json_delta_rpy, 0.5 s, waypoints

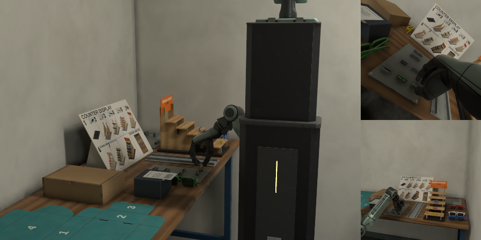R 222 365 48, 0 7 -100, 2 100 7, 14, tips 19 39 148, 31 73 150, 8 72 149, -13 48 79. Base. Camera -1645 -138 656, 93 30 -21, 30 -95 -1

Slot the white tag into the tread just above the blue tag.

{"arm": {"position": {"x": 1.0, "y": 0.2, "z": -15.2}, "rotation": {"roll": -0.5, "pitch": -0.1, "yaw": 0.0}, "thumb": {"thumb_x": 0.0, "thumb_y": -0.1, "thumb_z": 0.0}, "index": {"index_x": 0.0, "index_y": -1.0, "index_z": 0.0}, "middle": {"middle_x": 0.0, "middle_y": 0.1, "middle_z": 0.0}, "ring": {"ring_x": 0.0, "ring_y": -0.2, "ring_z": -0.4}}, "base": {"forward": 0.1, "left": 0.0, "turn_left": 0.0}}
